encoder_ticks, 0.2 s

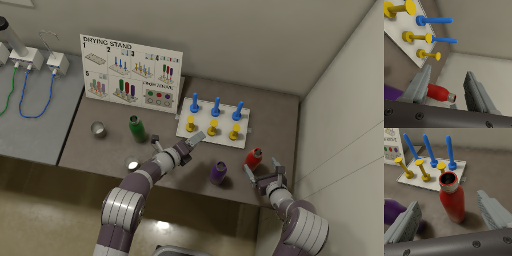R joints 16 28 23 116 131 46 12, 529 -195 1000, 74 36 -57, 44 -90 0, 94. L joints -4 9 52 92 136 41 101, 561 49 1054, 73 -51 -45, 26 -41 88, 56. Torso joints 748. Base. Camera 154 9 2193, 37 5 -93, 19 -98 2
2229,2366,2314,3365,3534,2576,2184,94,1998,2146,2635,3090,3596,2510,3194,56,748,0,0,2048

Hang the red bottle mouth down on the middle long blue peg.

2228,2366,2313,3365,3535,2575,2185,94,1994,2093,2578,3171,3573,2506,3414,56,748,0,0,2048
